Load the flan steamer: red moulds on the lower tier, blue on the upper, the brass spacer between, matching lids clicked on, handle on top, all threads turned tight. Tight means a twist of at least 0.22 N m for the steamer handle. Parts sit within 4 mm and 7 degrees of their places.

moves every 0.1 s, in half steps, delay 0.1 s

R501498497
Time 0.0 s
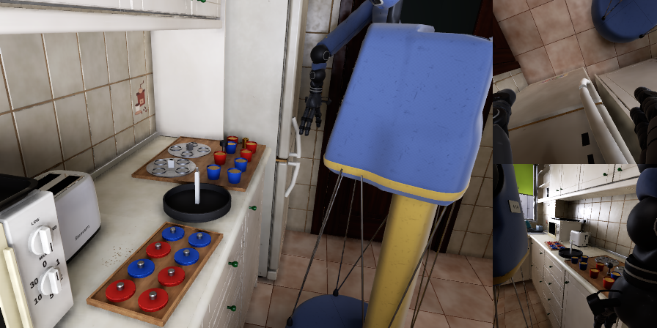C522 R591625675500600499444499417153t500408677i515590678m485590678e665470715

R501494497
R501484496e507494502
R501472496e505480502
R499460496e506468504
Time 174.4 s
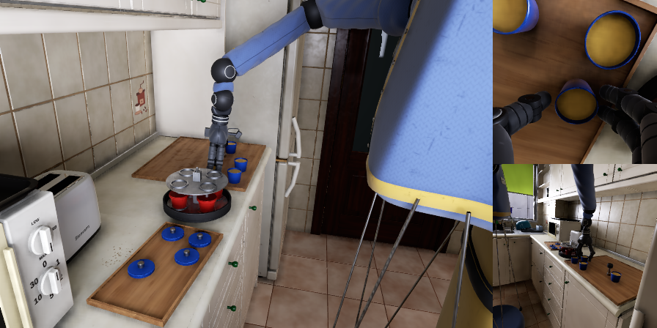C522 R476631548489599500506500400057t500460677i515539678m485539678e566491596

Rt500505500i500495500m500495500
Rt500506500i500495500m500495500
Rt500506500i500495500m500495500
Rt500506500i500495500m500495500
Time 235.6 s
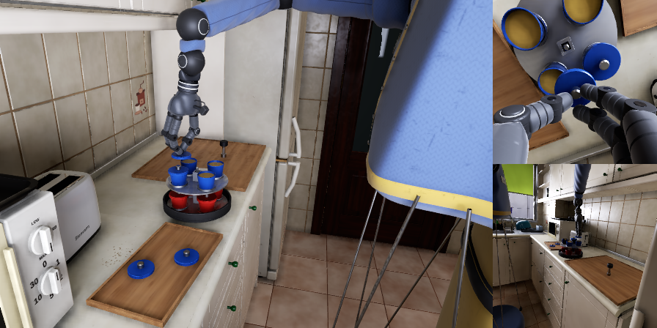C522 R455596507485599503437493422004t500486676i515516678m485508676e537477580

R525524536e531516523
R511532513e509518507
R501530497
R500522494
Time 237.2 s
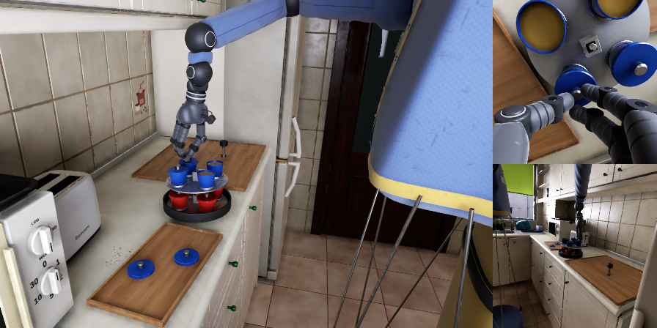C522 R457604512484599502437492423000t500488675i515517677m485503674e541482583

hold
hold
R506532494
R506524494
R506514494
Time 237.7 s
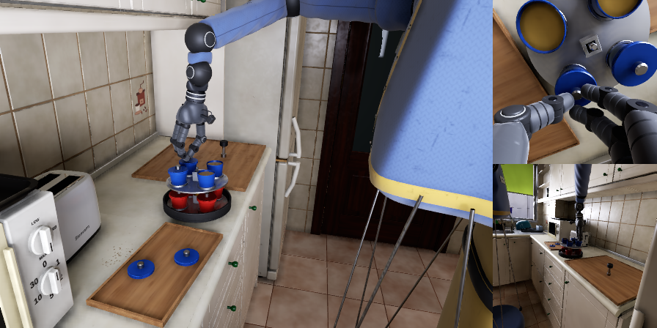C522 R457604512485599502437492423000t500488675i515517677m485503674e541482583

R506504494
R505498496
R505496496e500492500
R505494496
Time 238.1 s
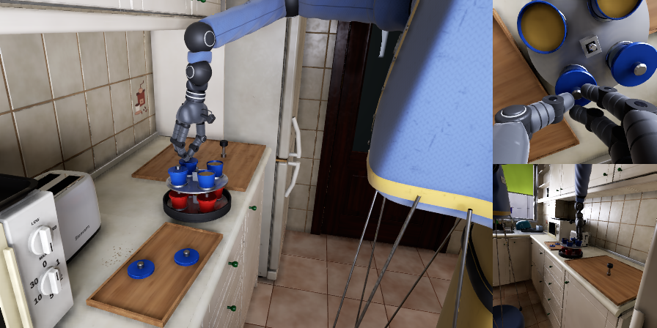C522 R458603512485599502437492423000t500488676i515517678m485503674e541481583

Rt500510495
hold
R501498497t500509496i500487496
hold
Rt500507497i500490497
Rt500502499i500497499
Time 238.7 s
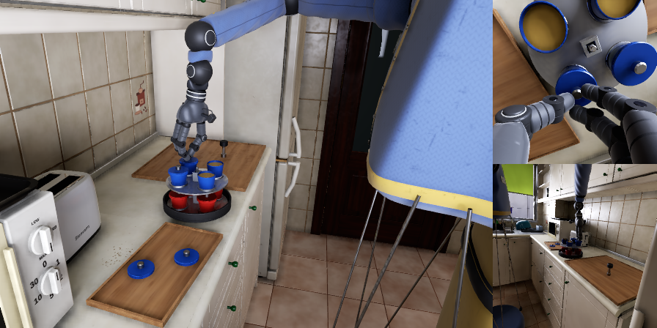C522 R458603512485599503437493423000t500488676i515517679m485503674e540480583

Rt500499500i500501500m500501500
Rt500498500i500502500m500503500
Rt500497500i500503500m500504500
Rt500496500i500504500m500505501
Rt500490500i500509499m500513502
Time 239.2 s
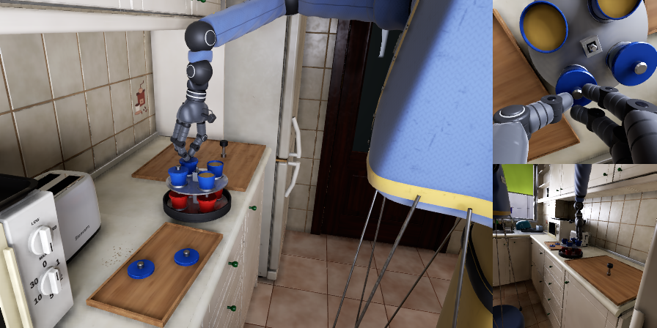C522 R458603512485599503437493423006t500484676i515520678m485507674e540480583

Ri500509500m500514503
Rt500493501i500508500m500512503
Rt500495501i500499500m500507502
Rm500504501
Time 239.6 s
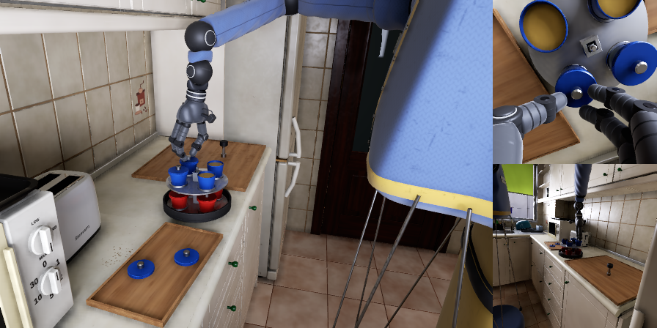C522 R458603512485599503437493423025t500477676i515528678m485520678e540480583

Rt500496501
R501494497
R501482497i500498500m500501500
R502464493t500502500m500499500
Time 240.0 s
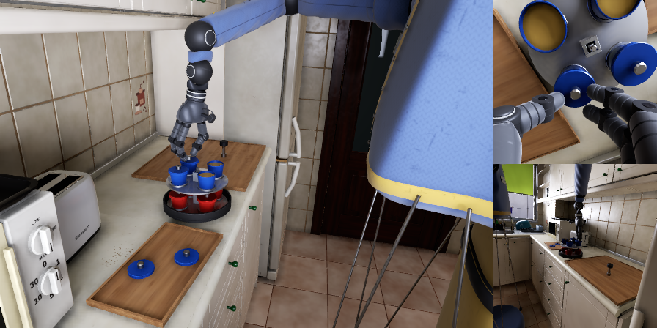C522 R458602512485599503437493423028t500473677i515524678m485522678e540480583

R503446473t500508498i500495499m500495499
R505440447499498498500t500501500i500500501m500501500
R507468417499494496500t500499500i500500501e456482467
R508504395500492494500t500497501i500502501e435504453
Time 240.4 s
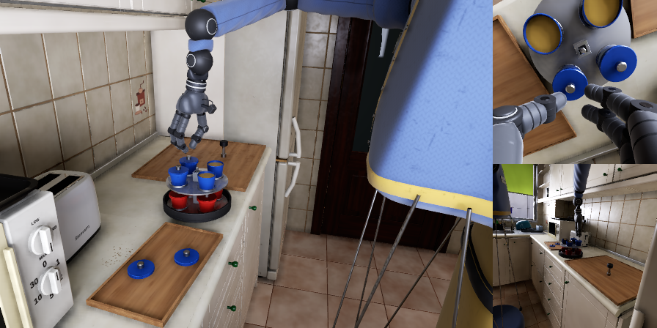C522 R459592506485599503438493422022t500477676i515522678m485521678e536474579

R509530389499490492500e429522449
R510538390497492492500e429526442
R511540394498492494500
R513538392499492496500
